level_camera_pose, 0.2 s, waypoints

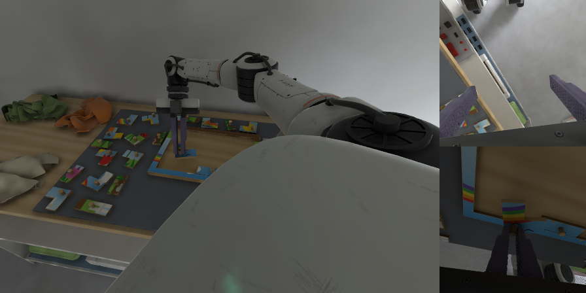R -133 484 479, -1 83 -55, 100 0 -2, 12. L -351 273 41, 0 100 0, -51 0 -86, 128. Base. Head -60 44. Camera 574, 0 70 72, 100 0 0
R467621370499583445600500498012 L412568260500600500449500414128 B500500500 E500500

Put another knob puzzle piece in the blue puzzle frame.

R451624368483584448595500470000
